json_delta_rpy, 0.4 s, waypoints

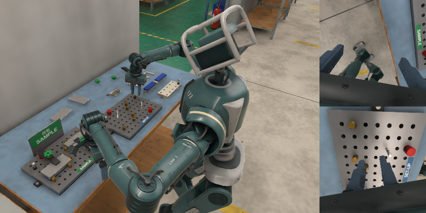R 479 -250 117, 0 0 -100, -100 -4 0, 28. L 373 349 195, 0 0 -100, 72 -70 0, 110. Base. Camera -1 888 941, 22 -77 -60, -95 -31 5

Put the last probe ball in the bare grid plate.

{"right": {"position": {"x": -63.2, "y": -128.5, "z": 0.8}, "rotation": {"roll": -0.1, "pitch": 0.4, "yaw": 0.0}}, "left": {"position": {"x": -0.1, "y": -0.1, "z": -0.2}, "rotation": {"roll": 0.0, "pitch": 0.1, "yaw": -0.1}}, "base": {"forward": -0.1, "left": -0.1, "turn_left": 0.0}}
